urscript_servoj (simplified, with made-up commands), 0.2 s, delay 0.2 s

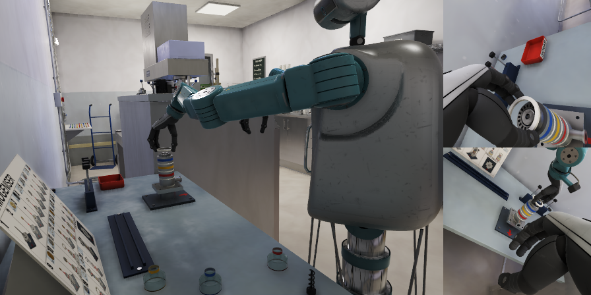R joints 96 55 -83 127 77 -63 31, 421 -128 258, 0 0 -100, 70 71 0, 38, tips 14 20 124, 24 73 125, 7 73 125. L joints 83 5 -65 50 35 -79 56, 682 100 205, 0 0 -100, -96 -27 0, 51, tips 15 -12 124, 24 -78 125, 6 -79 125. Torso joints 365. Base. Camera -110 865 393, 56 -81 -18, -82 -57 -3
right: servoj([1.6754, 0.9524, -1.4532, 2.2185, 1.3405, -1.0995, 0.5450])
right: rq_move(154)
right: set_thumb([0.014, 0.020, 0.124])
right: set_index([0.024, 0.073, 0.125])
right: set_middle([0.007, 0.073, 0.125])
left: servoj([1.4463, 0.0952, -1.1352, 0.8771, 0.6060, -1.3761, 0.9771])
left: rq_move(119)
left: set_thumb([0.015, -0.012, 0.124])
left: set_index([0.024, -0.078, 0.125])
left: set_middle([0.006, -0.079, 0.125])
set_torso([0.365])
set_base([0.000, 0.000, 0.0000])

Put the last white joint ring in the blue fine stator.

right: set_thumb([0.015, 0.020, 0.124])
left: servoj([1.4170, 0.0881, -1.1352, 0.8530, 0.5961, -1.3375, 0.9811])
left: rq_move(159)
left: set_thumb([0.016, -0.023, 0.123])
left: set_index([0.024, -0.073, 0.124])
left: set_middle([0.006, -0.073, 0.124])
set_base([0.000, 0.000, 0.0001])
